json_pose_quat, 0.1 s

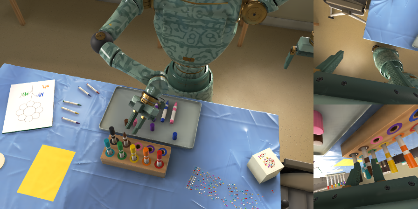R 655 -150 114, 70 -35 -63, 51 85 10, 27. L 363 440 304, 0 0 -100, 0 -100 0, 110. Base. Camera 1195 73 1046, -58 -13 -80, -23 97 1
{"right": {"position": [0.655, -0.150, 0.114], "rotation": [0.426, 0.260, 0.864, -0.072], "gripper": 0.027}, "left": {"position": [0.363, 0.440, 0.304], "rotation": [0.001, 1.000, -0.001, -0.001], "gripper": 0.110}, "base": [0.000, 0.000, 0.000]}

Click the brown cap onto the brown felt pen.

{"right": {"position": [0.633, -0.139, 0.133], "rotation": [0.420, 0.393, 0.818, -0.017]}, "left": {"position": [0.362, 0.440, 0.304]}}
